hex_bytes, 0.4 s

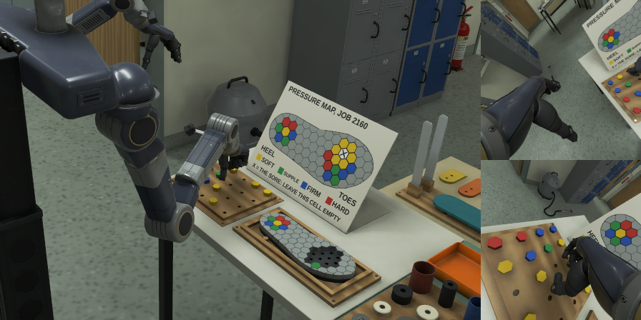R 17 942 1572, 0 100 -1, 30 1 95, 21, tips 17 22 106, 17 72 108, 6 43 74, -10 40 66, -21 39 60. L -192 676 1750, 0 100 0, -76 0 -64, 96, tips 15 12 123, 21 -106 124, 4 -106 125, -13 -107 122, -28 -104 102. Base. Camera 1846, 3 49 87, 100 -6 0

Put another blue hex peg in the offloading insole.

ADFAC08A37FE8087F2C8F8008008008008008008008008008008008008008008007FC7FF801800800800000800800800800800800800800800800800800800800800800800800
